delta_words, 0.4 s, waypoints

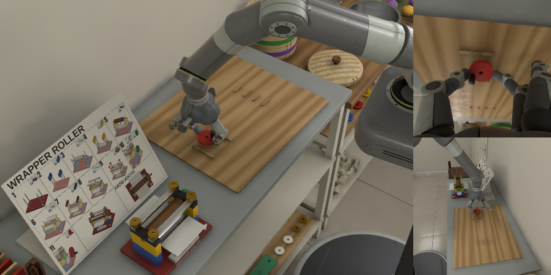R -23 1344 1331, 11 98 15, -79 0 61, 48, tips 0 -39 175, 30 109 169, 0 33 177, -30 108 170. Base. Camera 1397, -1 71 70, 100 2 0

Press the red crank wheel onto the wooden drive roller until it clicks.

R right 1 up 30 near 33 tipnear 11 tipleft 8 close 15t500514497i500497502m500480494r500497502 B500500500
